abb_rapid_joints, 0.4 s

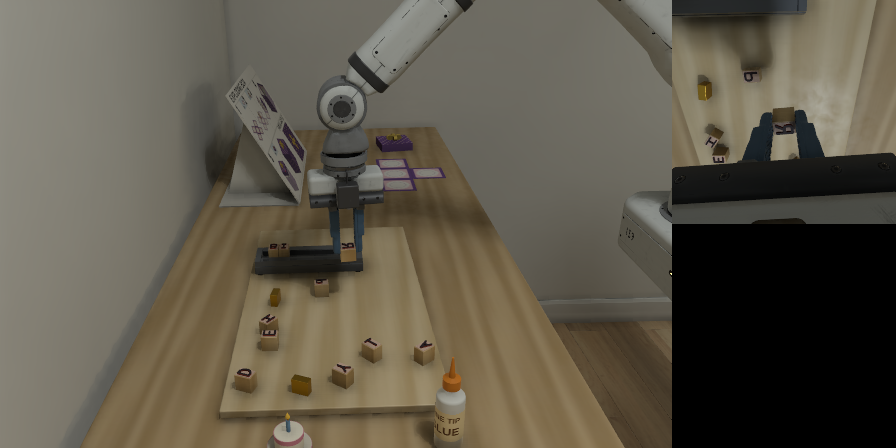R joints 0 42 94 0 45 84, 637 2 123, -2 0 -100, -100 -9 2, 23. Torso joints 543. Base. Camera 644 884 543, 1 -92 -40, -100 0 -2
MoveAbsJ [-0.1,42.1,93.6,0.3,45.3,84.5], vmax, fine, tool0;
g_MoveTo 22.9;
Set_torso [543.3];
Set_base [0.0,0.0,0.0];

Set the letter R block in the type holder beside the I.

MoveAbsJ [5.1,44.3,89.4,0.8,42.1,117.5], vmax, fine, tool0;
g_MoveTo 13.0;
Set_base [0.2,0.0,0.0];
